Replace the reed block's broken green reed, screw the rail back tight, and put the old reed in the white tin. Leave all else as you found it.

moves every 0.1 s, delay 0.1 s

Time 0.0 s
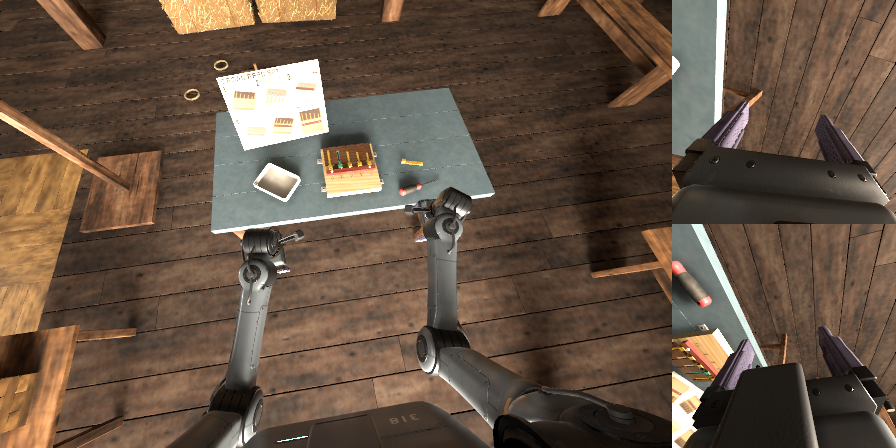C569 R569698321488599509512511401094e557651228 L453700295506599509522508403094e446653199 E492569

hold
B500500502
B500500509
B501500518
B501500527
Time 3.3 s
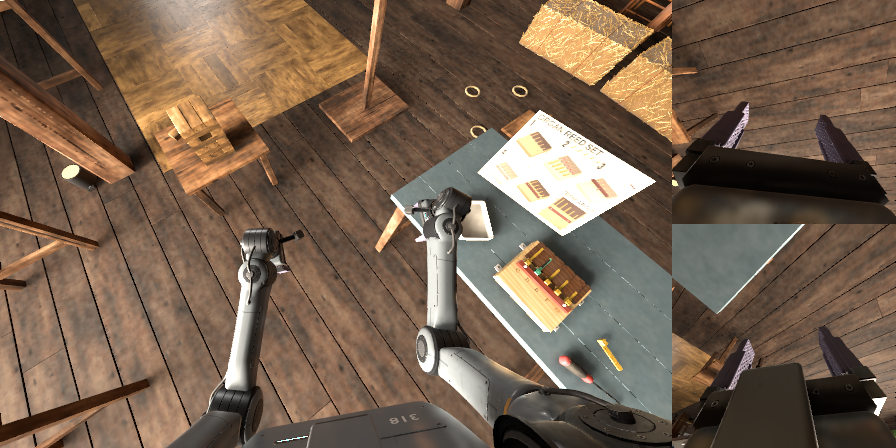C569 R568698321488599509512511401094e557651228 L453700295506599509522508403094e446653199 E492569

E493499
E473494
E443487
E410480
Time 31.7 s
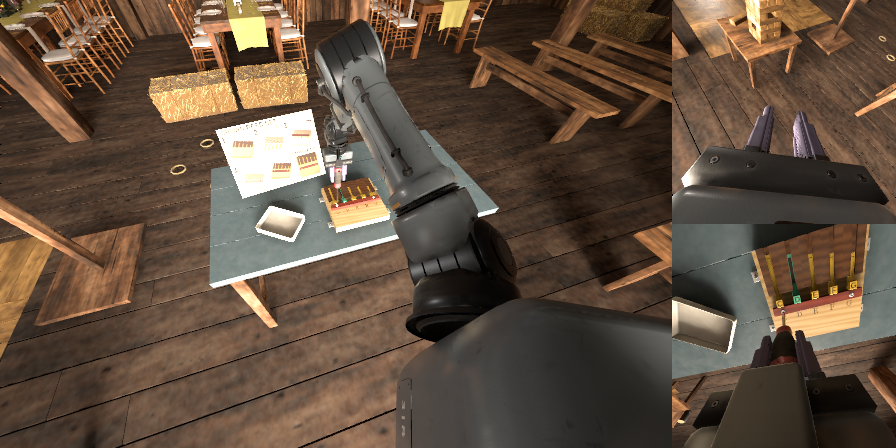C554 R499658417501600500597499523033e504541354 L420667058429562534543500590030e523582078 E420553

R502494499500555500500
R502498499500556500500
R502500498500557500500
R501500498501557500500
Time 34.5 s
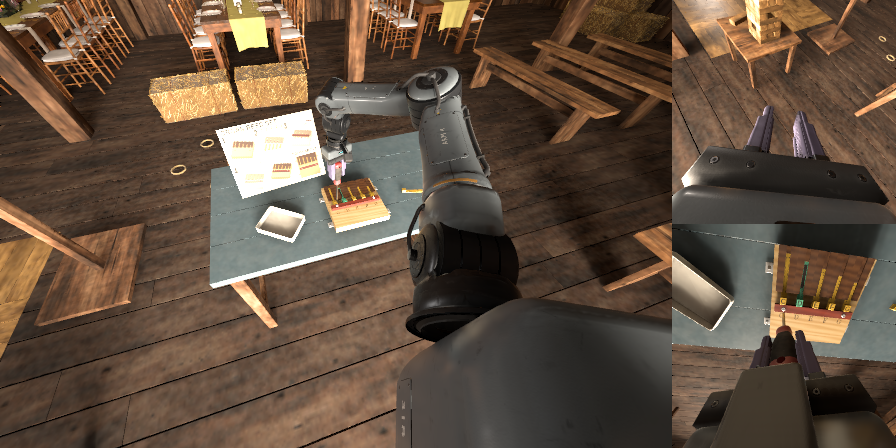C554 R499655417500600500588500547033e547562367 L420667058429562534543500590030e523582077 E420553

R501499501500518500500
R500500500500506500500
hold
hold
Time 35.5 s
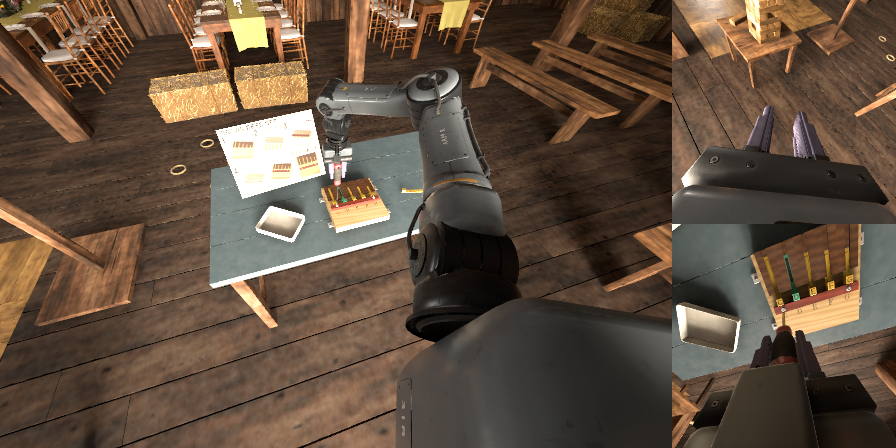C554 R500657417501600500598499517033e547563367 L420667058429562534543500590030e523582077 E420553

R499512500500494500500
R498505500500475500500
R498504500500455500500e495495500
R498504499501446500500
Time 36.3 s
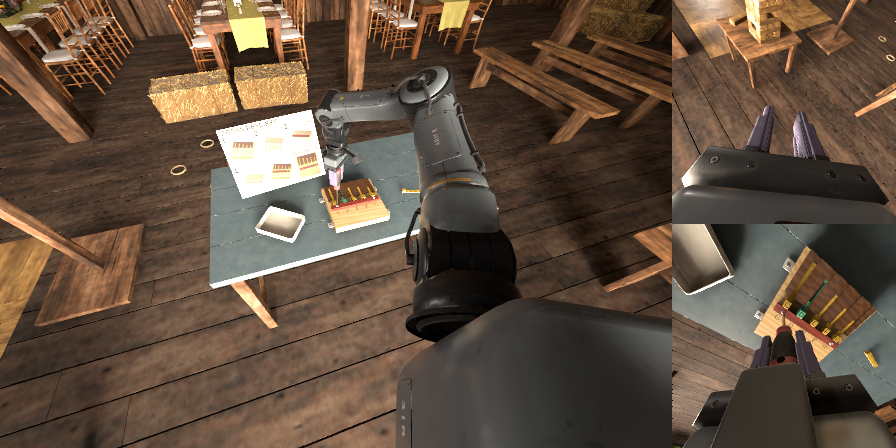C553 R498662417500600499538500593033e544561367 L420668058429562534543500590030e523582077 E420553

R500504497500444501500
R500504497501444500500
R501504496501444500500
R502504497501445500500
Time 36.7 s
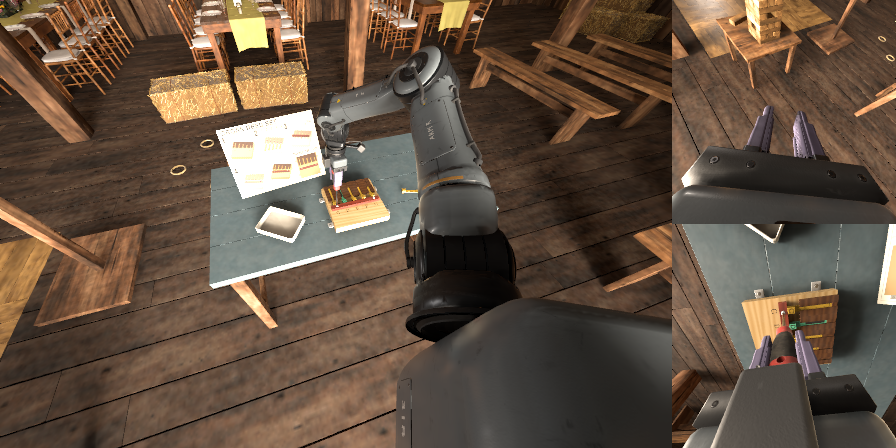C553 R498661416500600499456501590033e539553365 L420667058429562534543500590030e523582077 E420553

R502503497501445500500
R502503497501444500500e484484494
R503503498501444500500
R503503498501444500500
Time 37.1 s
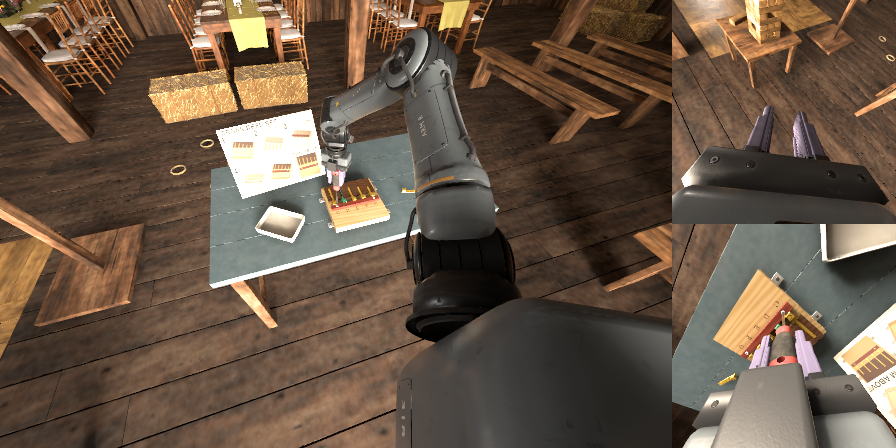C554 R498661415500600499404500527033e534545363 L420667058429562534543500590030e523582077 E420553

R503503498501444500500
R503503499501444500500
R503503500500444500500
R503503500500445500500
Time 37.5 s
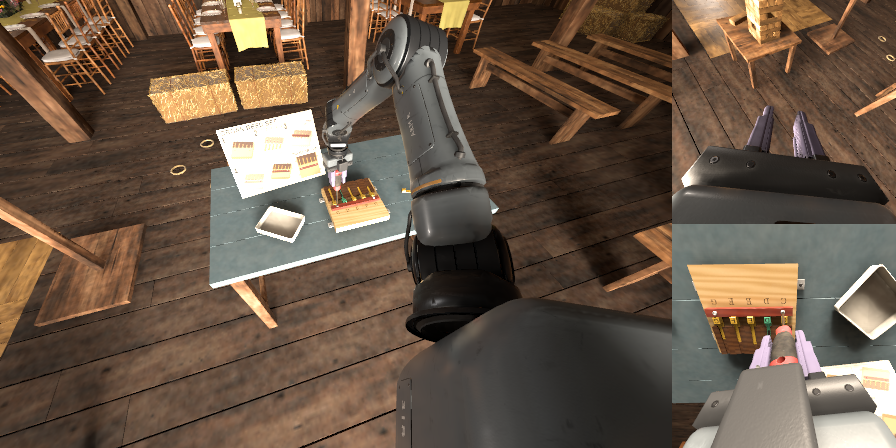C554 R499661415500600500416500446033e527541360 L420667058429562534543500590030e523582077 E420553

R503503500501445500500e476497494
R503503501501444499500
R502503501501444499500
R502503502501444499500
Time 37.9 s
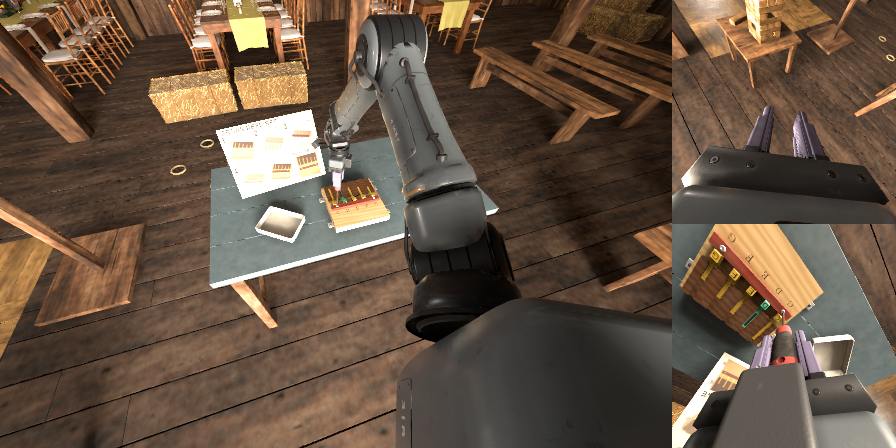C554 R500661415499600499485499401033e518539358 L420667058429562534543500590030e523582077 E420553

R502503502501444499500
R501503502501445500500
R500503502501445500500e484507497
R499503502501444500500e490505498
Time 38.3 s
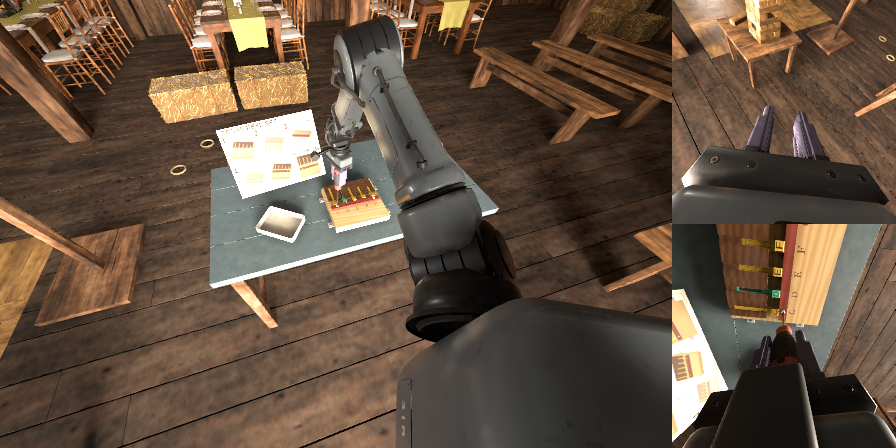C554 R500661416499600499564500423033e510541356 L420667058429562534543500590030e523582077 E420553

R498503502501444500500
R498503502501444500500e485509497
R498501501502448500500
R499492500502468500500
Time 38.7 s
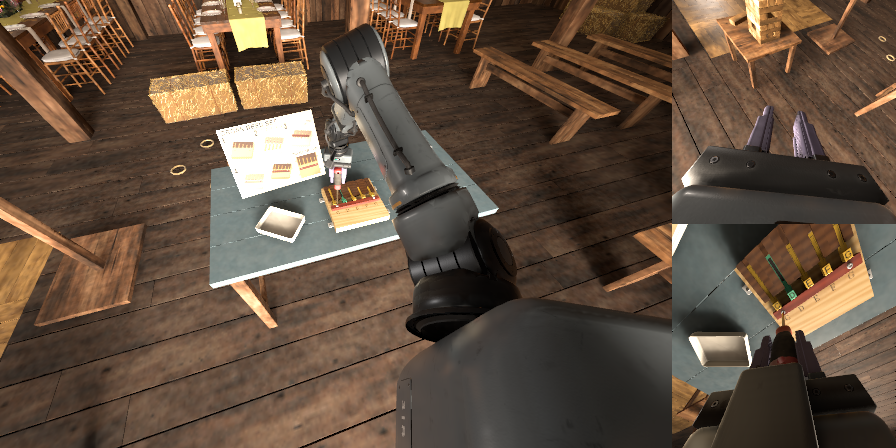C554 R500661417500600499600500497033e505544355 L420667058429562534543500590030e523582077 E420553

R500483500501493500500
R501482501500522500500
R502488500500545500500
R502494498500555500500
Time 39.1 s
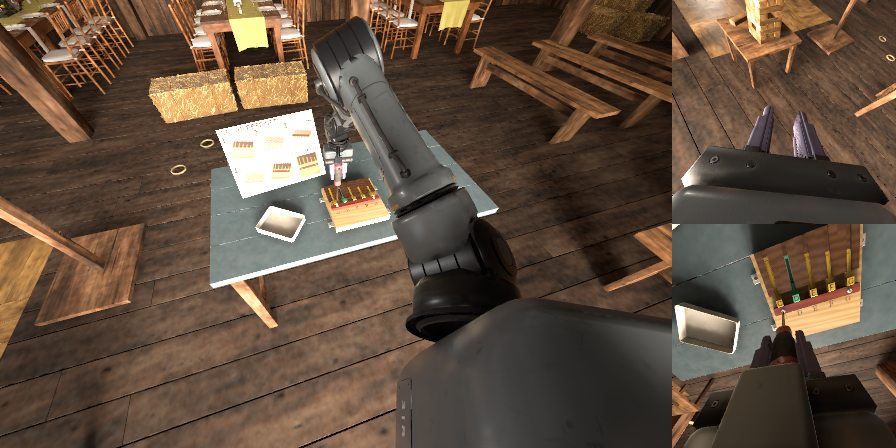C554 R500656417500600500600500510033e504540353 L420667058429562534543500590030e523582077 E420553

R502498497499557500500
R502500498499557500500
R501500498500557500500
R500500497500557499500
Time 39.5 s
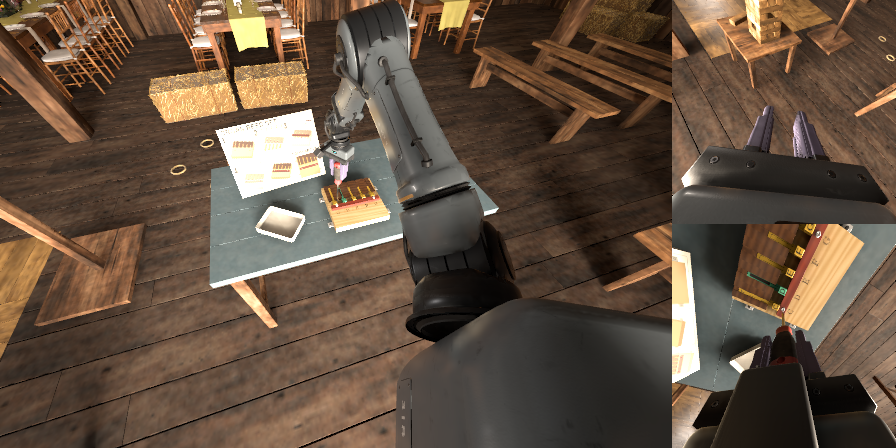C554 R501655417500600500572500431033e513535354 L420667058429562534544500590030e523582077 E420553

R500500497500557499500
R499499498500556500500
R498499498500556500500
R498500498500557500500
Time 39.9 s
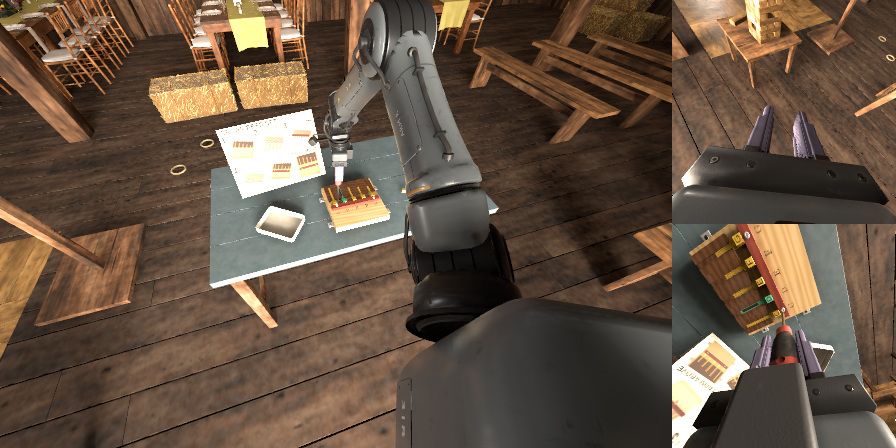C554 R501654415500600500493500400033e522534357 L420667058429562534543500590030e523582077 E420553

R498500498501557500500
R498500499500557500500
R497500499500557500500e514509506
R497500500500557499500
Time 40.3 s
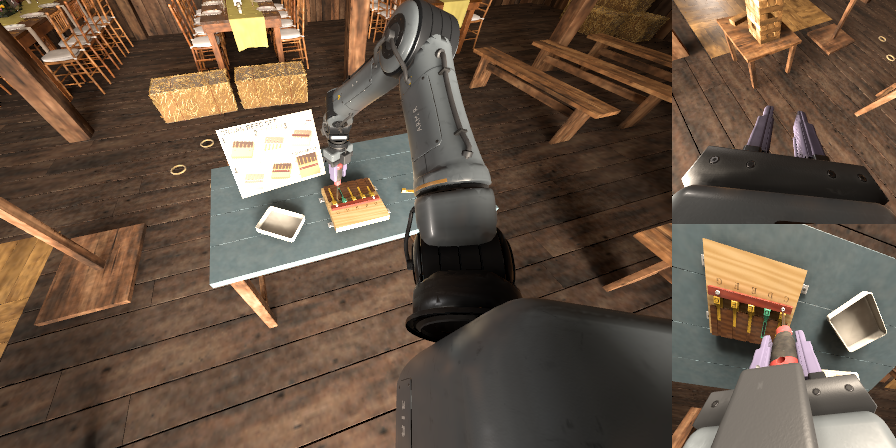C554 R500654415500600500419500441033e531537359 L420667058429562534543500590030e523582077 E420553

R497500501500557500500
R497500501500557500500
R498500501500557500500
R498500502500557500500
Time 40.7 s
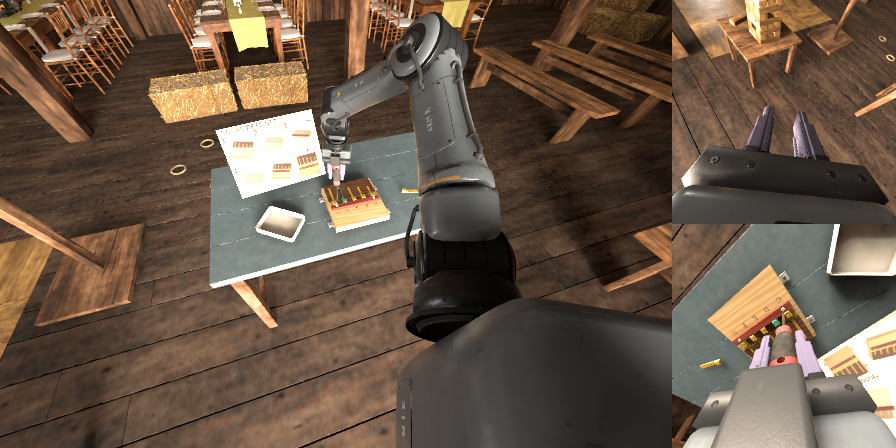C554 R499655415500600500403500525033e537542362 L420667058429562534543500590030e523582077 E420553

R499500503500557500500
R499499503500556500500e507516505
R499500503499556500500
R500500502499557500500e505515504
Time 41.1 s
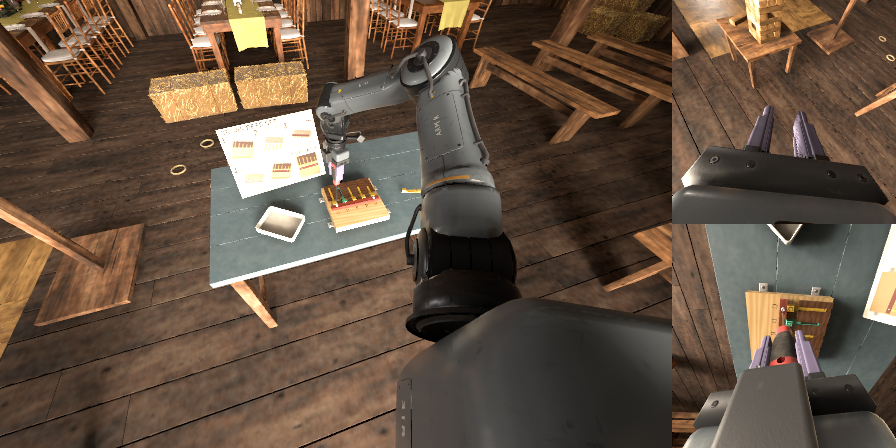C554 R498654416500600501457500590033e542550365 L420667058429562534543500590030e523582077 E420553

R501500502500557500500
R502499503500557500500
R502500502500557500500
R502500501500557499500e503513502
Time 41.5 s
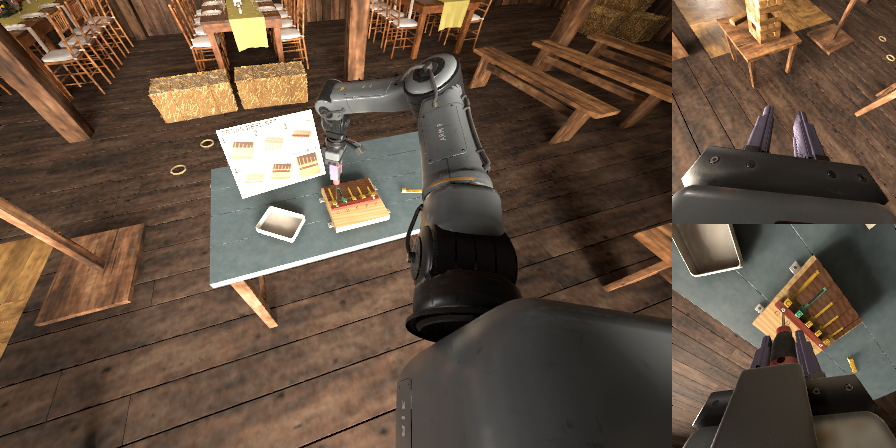C554 R498655417500600500542500591033e546557366 L420667058429562534543500590030e523582077 E420553

R503501500500555499500
R503500501500546500500e502501500
R501500500500534501500
R501499500500518500500
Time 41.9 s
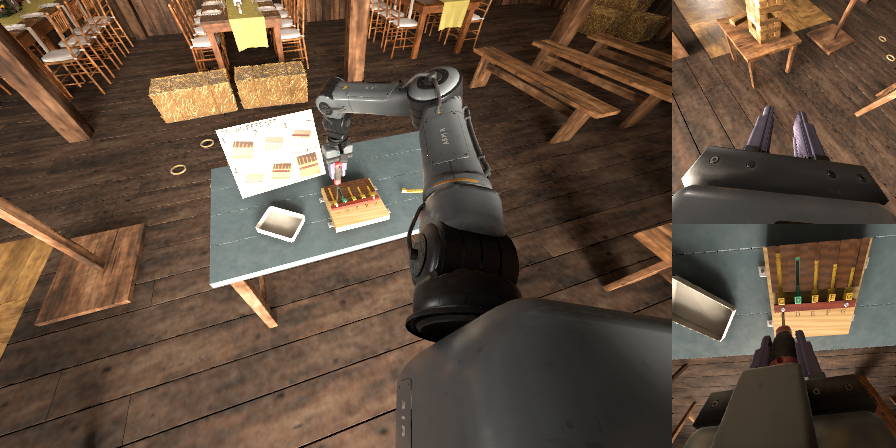C554 R499655417500600500594500533033e547561367 L420667058429562534543500590030e523582077 E420553

R500500500500506500500
hold
hold
hold
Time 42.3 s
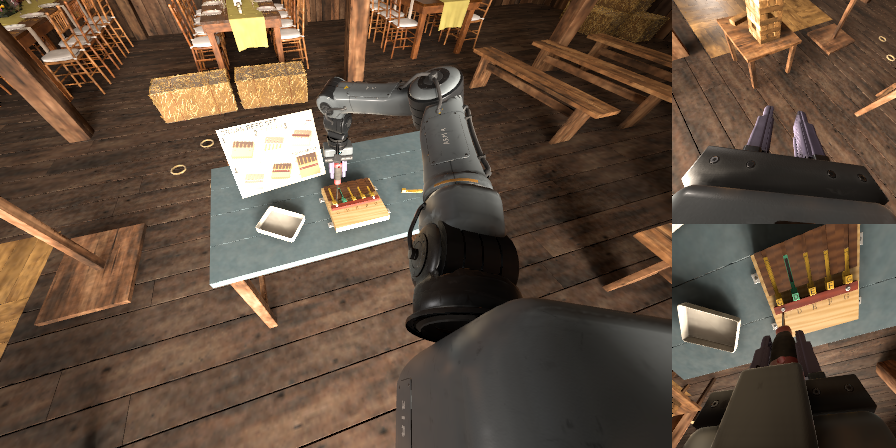C554 R500655417500600500599500517033e548561367 L420667058429562534543500590030e523582077 E420553

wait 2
R500510500500499500500
R501519500500498500500
R501519499500498500500
R500512500500494500500
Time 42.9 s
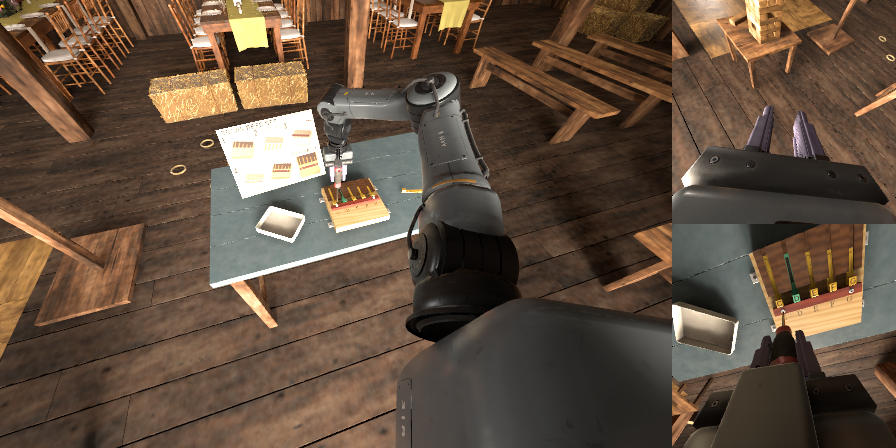C554 R500660417500600500598500519033e547564367 L420667058429562534543500590030e523582077 E420553

R499506501500475500500e497499500
R498503501500455500500
R497503500501446500500
R497503499501445500500
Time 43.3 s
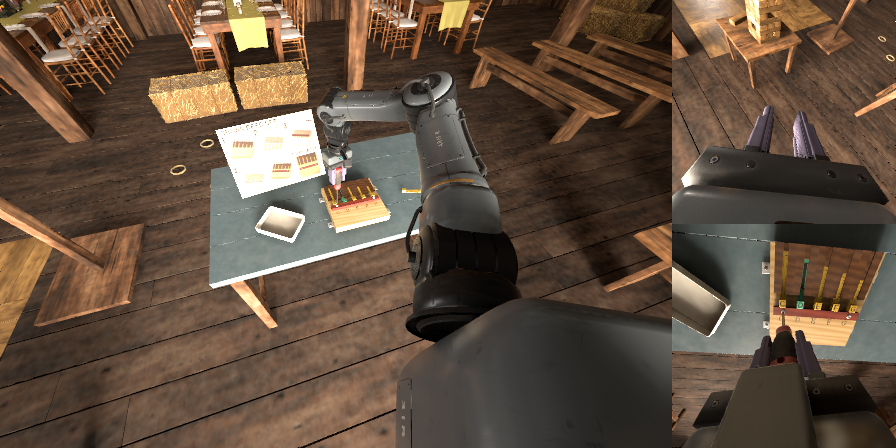C554 R499661417500600499579500561033e546564367 L420667058429562534543500590030e523582077 E420553

R498503499501445501500
R498503498501444501500e491482498
R498503498501444500500
R498503497501444500500
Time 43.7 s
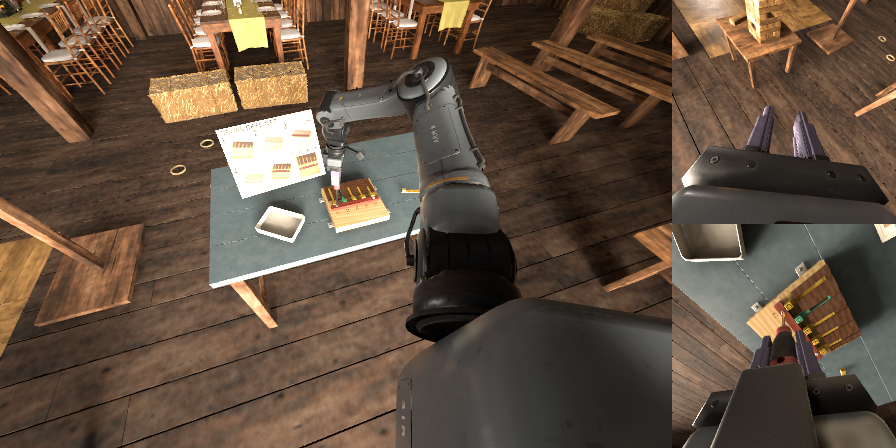C554 R498661417500600499507501600033e543558366 L420667058429562534543500590030e523582077 E420553

R499503497501444500500
R500503497501444500500
R501503497501444500500
R501503497501444501500e486482494
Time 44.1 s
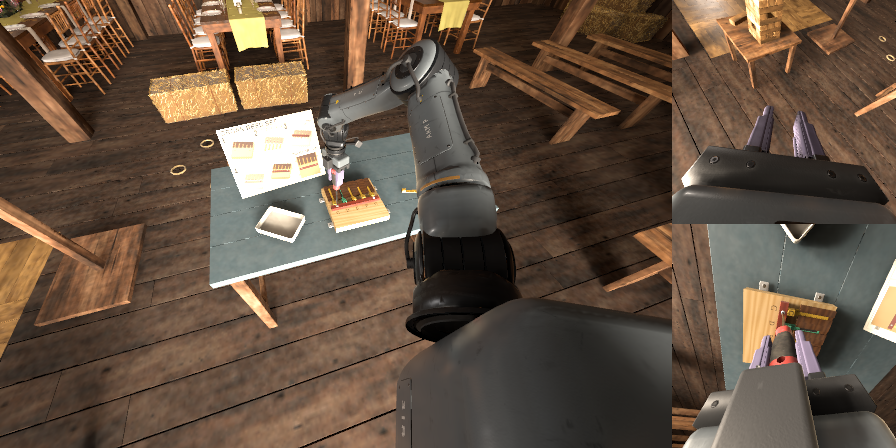C554 R498661416500600499430501571033e538551365 L420667058429562534543500590030e523582077 E420553

R502503498501444501500
R502503498501444500500
R502503498501445500500
R502503498501445500500
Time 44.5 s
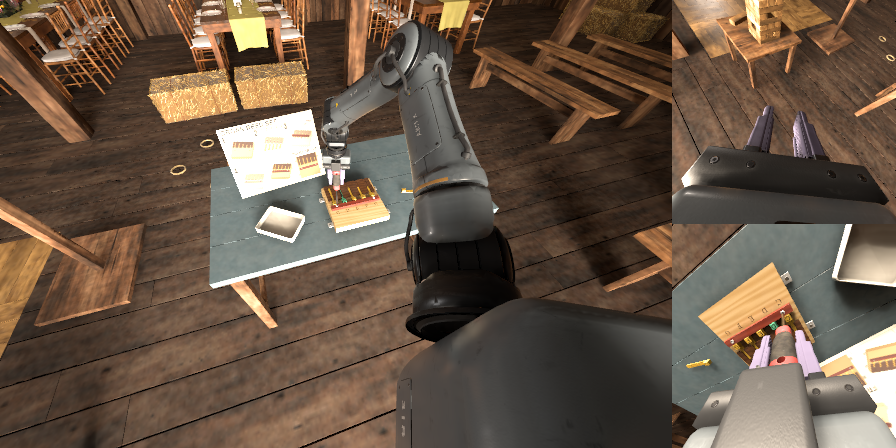C554 R499661415500600499400500495033e531544362 L420667058429562534543500590030e523582077 E420553

R502503499501444500500
R503503499501444500500
R503503499501444500500
R503503500500444500500
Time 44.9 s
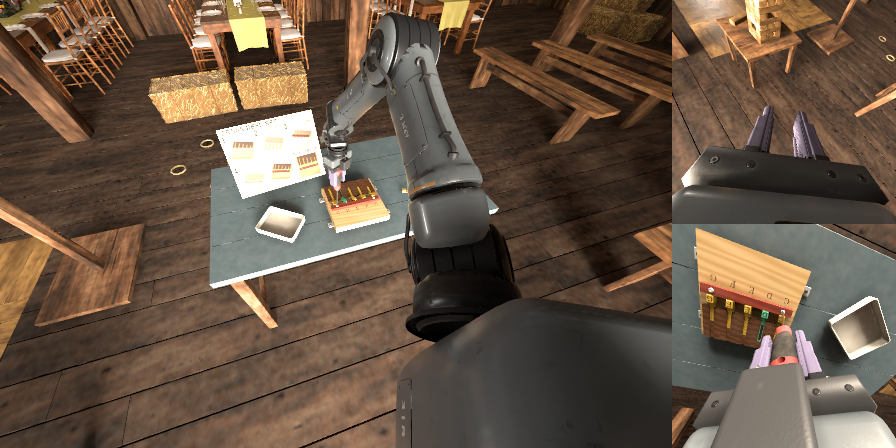C554 R500661415500600500437500422033e524540360 L420667058429562534543500590030e523582077 E420553

R503503501500444500500
R502503501501444500500e477502495
R502503501501445499500
R501503502501445499500
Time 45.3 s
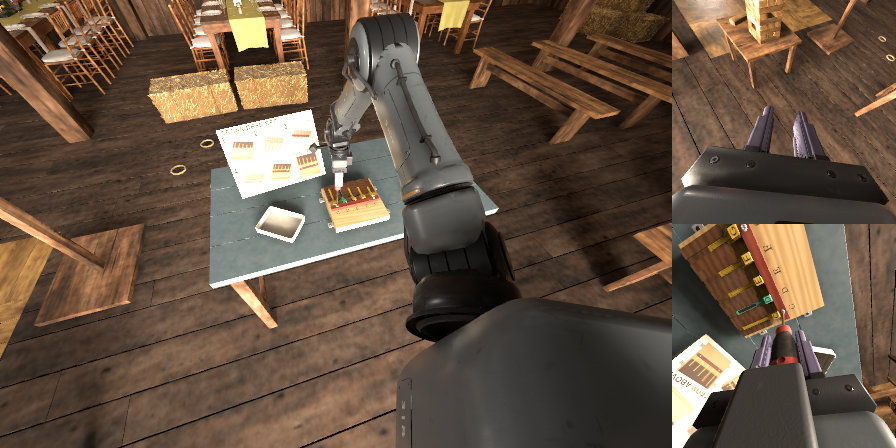C554 R500661416499600499517500401033e516539357 L420667058429562534543500590030e523582077 E420553

R501503502501444500500
R501503502501444500500
R500503502501444500500e490505498
R499503502501445499500
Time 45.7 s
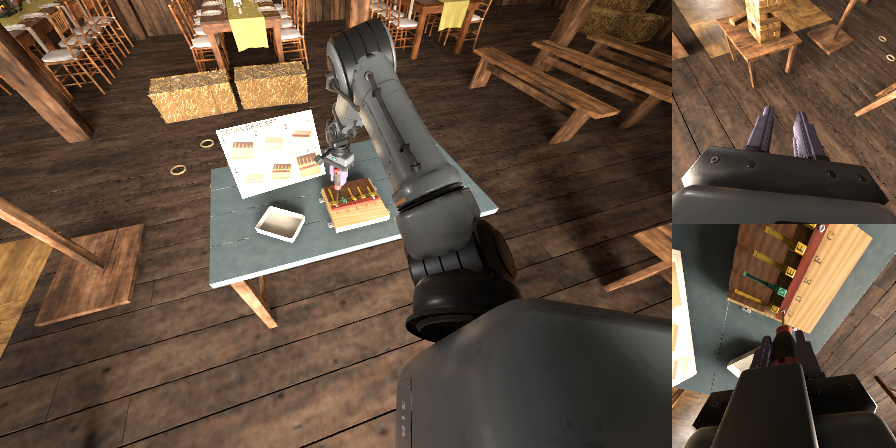C554 R500661416499600499585500447033e508541355 L420667058429562534543500590030e523582077 E420553

R499503502501445500500
R499501501501448500500
R499492500501467500500
R500483500501492500500
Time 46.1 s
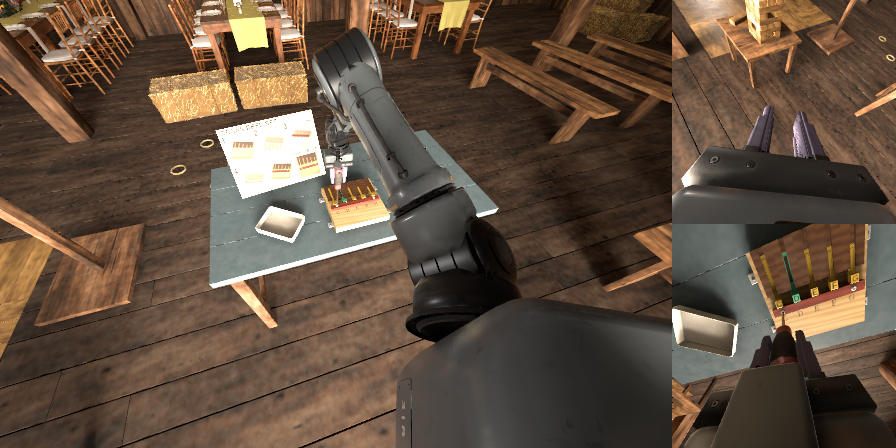C554 R500661417500600499598501521033e503544354 L420667058429562534543500590030e523582077 E420553

R501481501501522499500
R502487500500546499500
R501494498499556500500
R501499497500557500500
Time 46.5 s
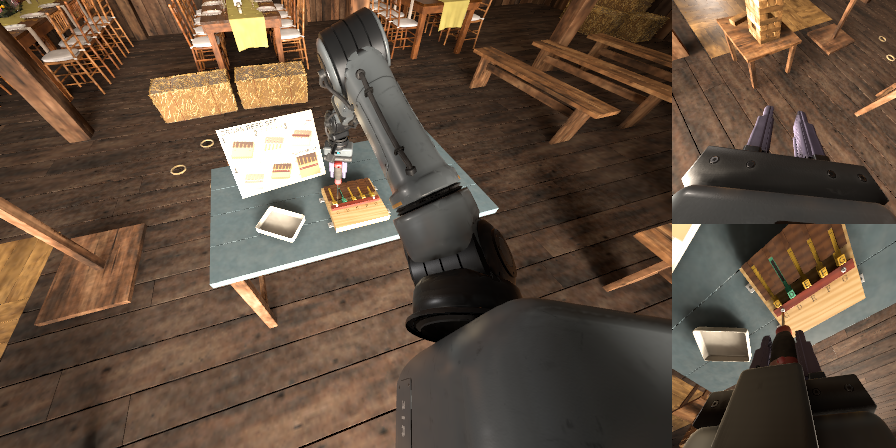C554 R500654417500600500598500478033e505538353 L420667058429562534543500590030e523582077 E420553

R501500497500556500500
R500500497500557500500
R500500498500557500500
R499499498500557500500
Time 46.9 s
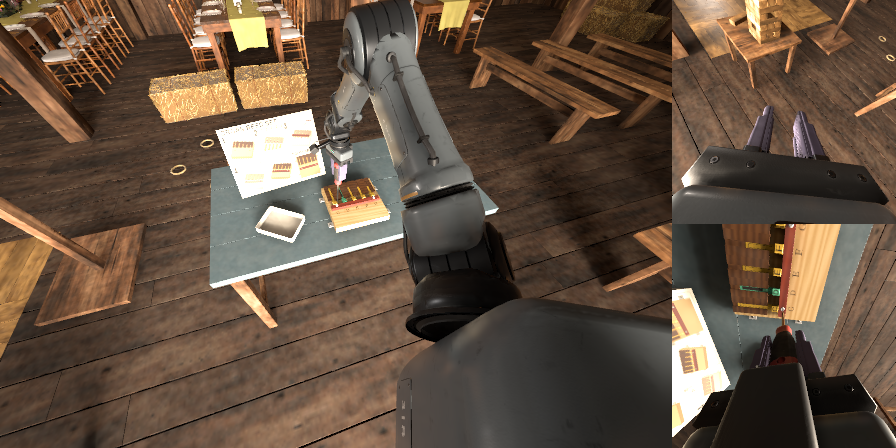C554 R501654416500600500546500411033e514534354 L420667058429562534544500590030e523582077 E420553

R499499498500557500500
R499500498500557500500
R498500498500556499500
R497500498500556499500
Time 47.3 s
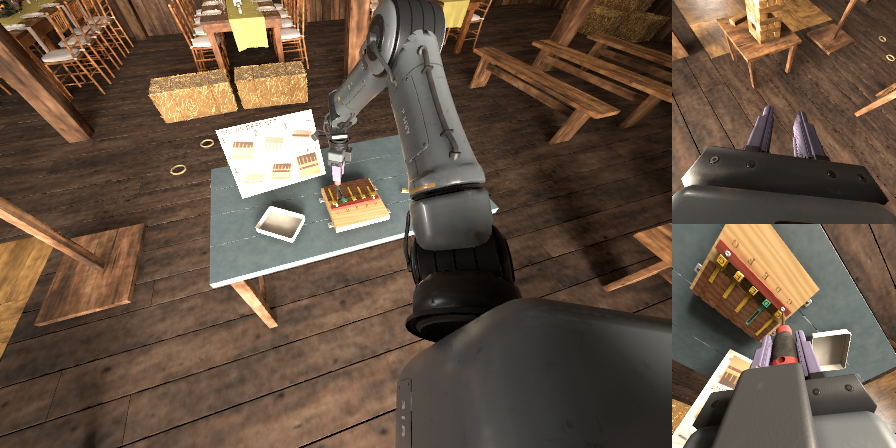C554 R500654415500600500461500408033e524534357 L420667058429562534544500590030e523582077 E420553

R497500499500557500500
R497500500500557500500
R497500501500557500500
R497500502500557500500
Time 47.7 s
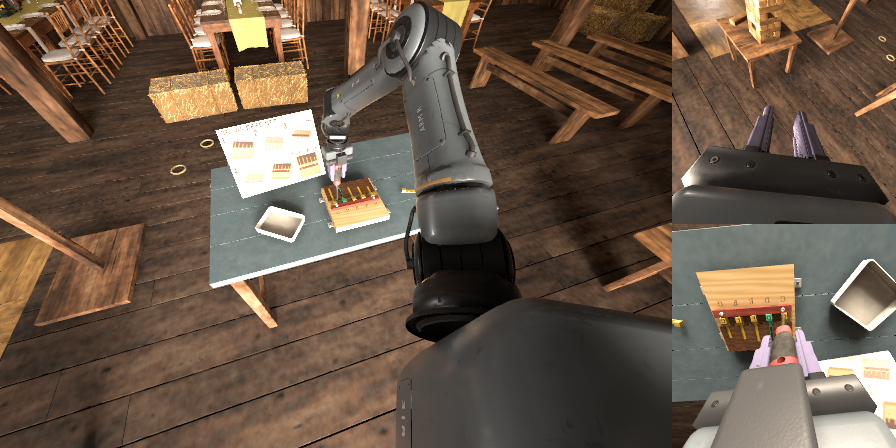C554 R499654415500600500404500471033e532538360 L420667058429562534543500590030e523582077 E420553

R498500502500557500500
R498500502500556500500
R499500502500556499500e509515505
R499500503499557499500
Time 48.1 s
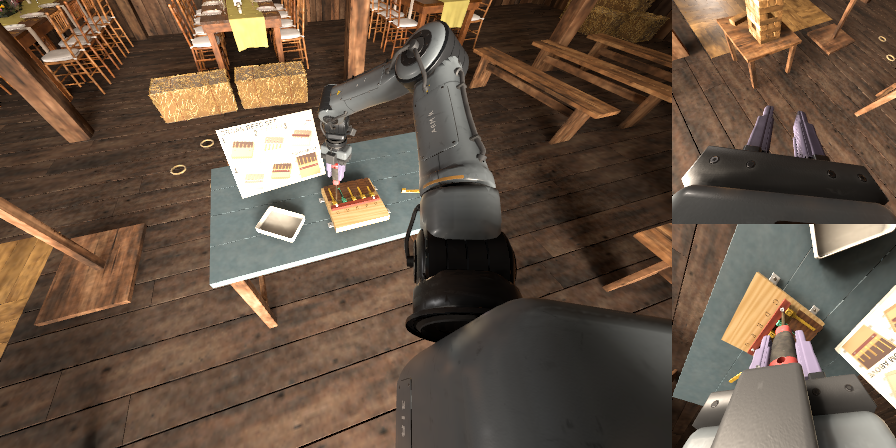C554 R498654415500600500416500554033e539544363 L420667058429562534543500590030e523582077 E420553

R500500503500557500500
R500499503500557500500
R501499502500557500500e507512503
R502500502500557500500
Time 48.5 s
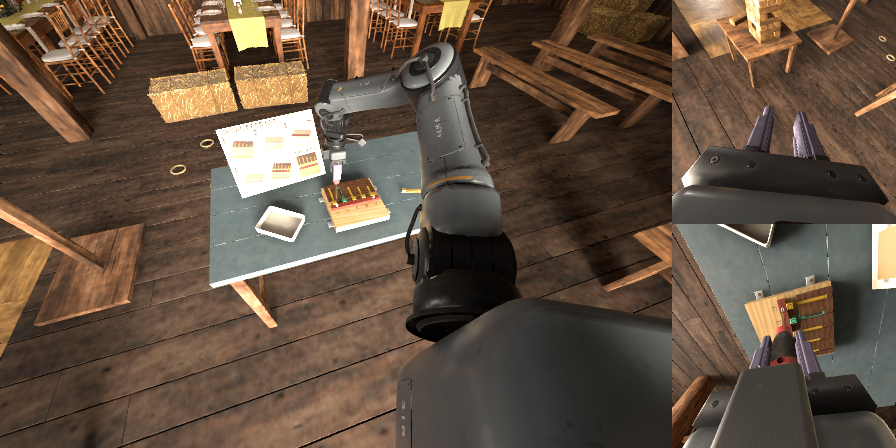C554 R498654417500600500488500599033e543552365 L420667058429562534543500590030e523582077 E420553

R502500502500557500500
R502500501499557500500
R502500501500557500500
R502500500500555499500e504509501
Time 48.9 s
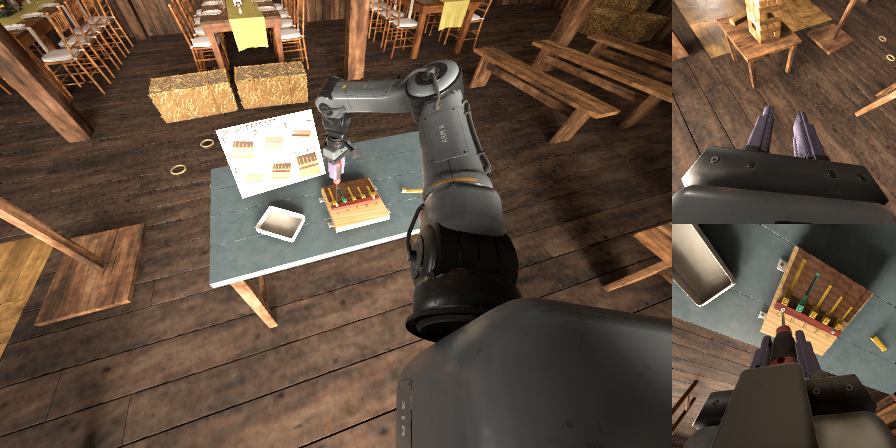C554 R499654417500600500569500572033e546559366 L420667058429562534543500590030e523582077 E420553

R502500500500546500500
R502500500500534500500
R501500500500518500500
R500500500
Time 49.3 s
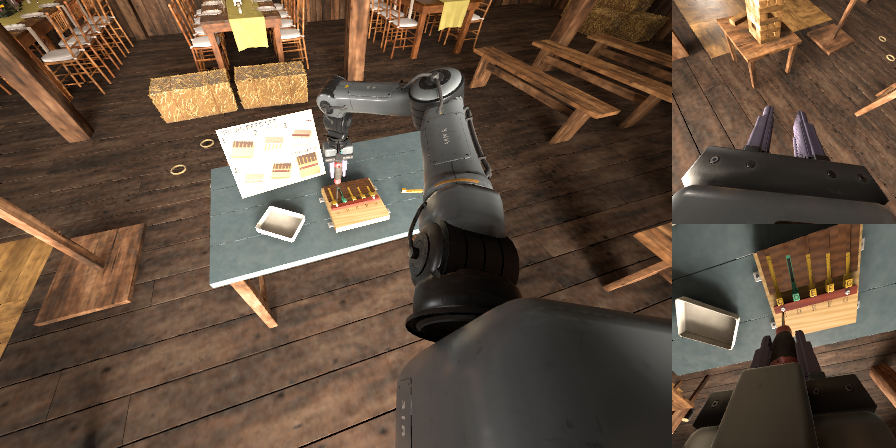C554 R500654417500600500598500519033e548562367 L420667058429562534543500590030e523582077 E420553

R500500500500501500500
hold
hold
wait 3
R500510500500499500500
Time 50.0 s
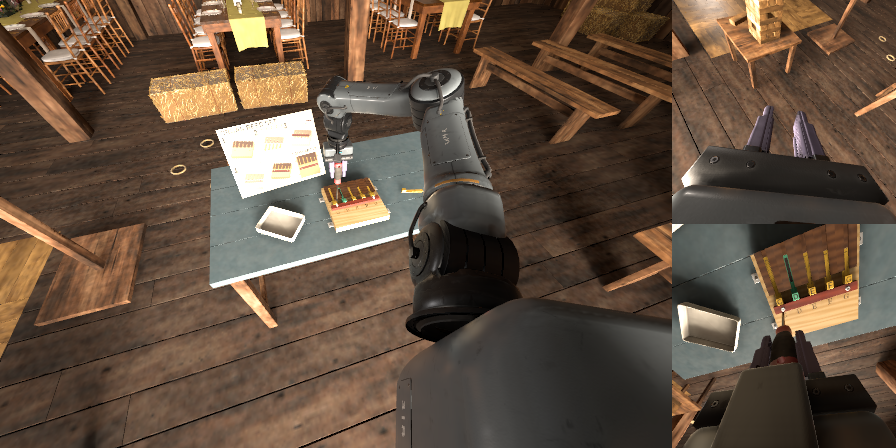C554 R500654417500600500599500517033e548562367 L420667058429562534543500590030e523582077 E420553

R500520499500498500500
R500519499500498500500
R500512500500494500500
R499505501500475500500
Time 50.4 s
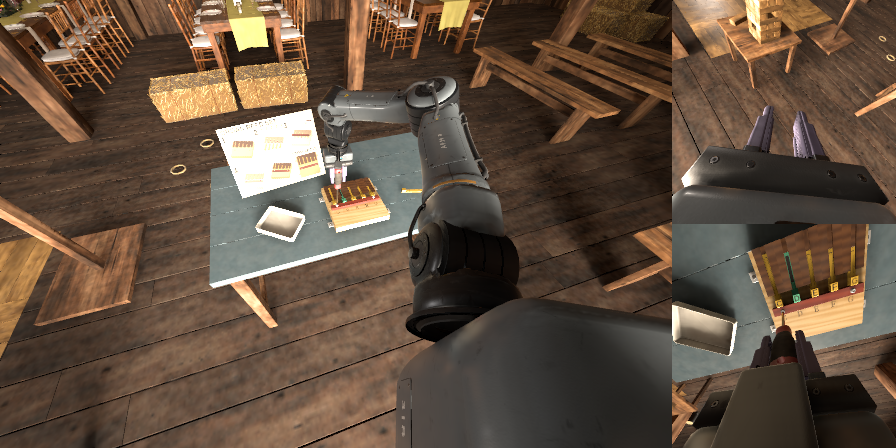C554 R500661417500600500598500520033e548566367 L420667058429562534543500590030e523582078 E420553

R498503500500455500500
R498503500500446501500
R498503500500445501500e495493500
R497503499501444500500
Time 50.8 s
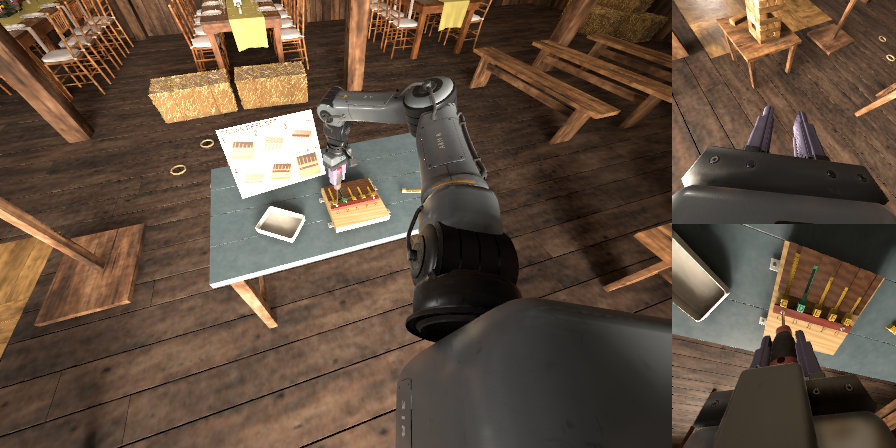C554 R499661417500600499565501576033e547566367 L420667058429562534543500590030e523582077 E420553

R497503498501444500500
R498503498501444501500
R498503498500444501500e492482497
R498503497500444501500
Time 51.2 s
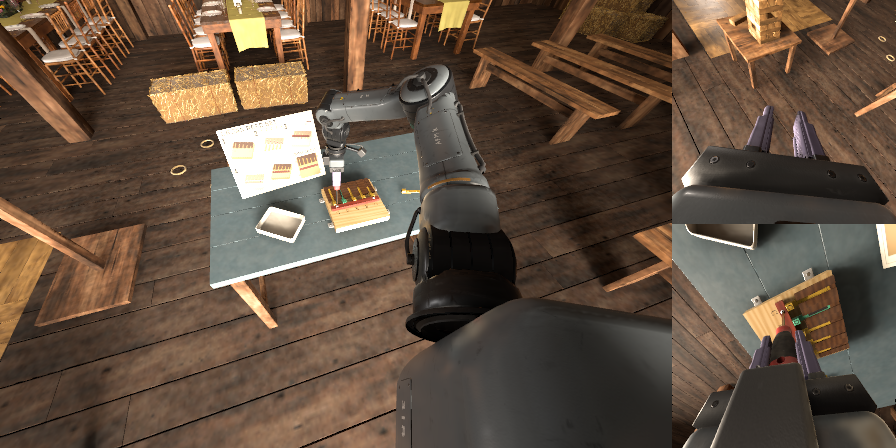C553 R498661417500600499486501599033e544561367 L420668058429562534544500590030e522582077 E420553

R499503496501444500500
R500503496501444501500
R500503497500445501500
R501503497500445500500
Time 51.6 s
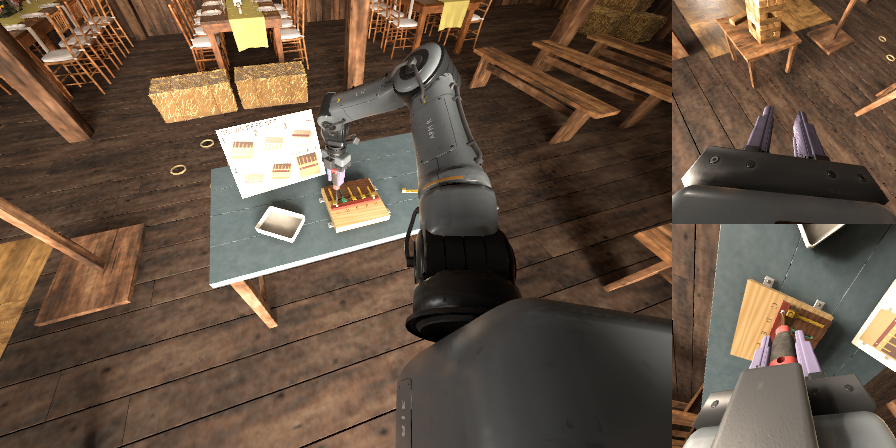C554 R498661416500600499417500555033e540552365 L420667058429562534543500590030e523582077 E420553

R501503497501444500500
R502503497501444501500
R502503498500444501500e484485494
R502503498500444501500
